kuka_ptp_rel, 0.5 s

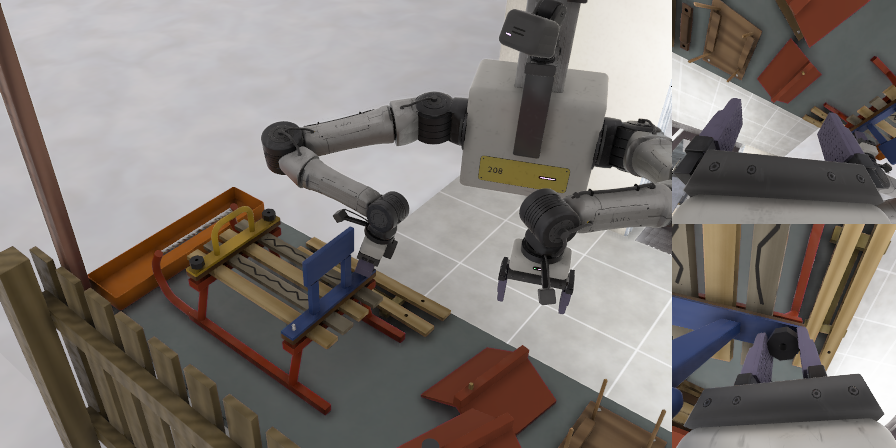R joints 78 65 -91 136 -107 101 -20, 354 -313 206, 1 -28 -96, -100 -2 0, 32. L joints 109 16 -95 71 107 -97 55, 599 63 436, 0 0 -100, 0 -100 0, 94. Torso joints 344. Base. Camera 1547 32 1298, -74 -26 -62, -32 95 -2

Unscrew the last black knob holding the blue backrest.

R: PTP_REL {A1 0.98, A2 6.93, A3 -3.25, A4 6.71, A5 -11.46, A6 -11.41, A7 -49.79}
R: GRIP(23.3)
L: PTP_REL {A1 -0.05, A2 0.04, A3 -0.03, A4 0.08, A5 -0.04, A6 0.06, A7 0.03}
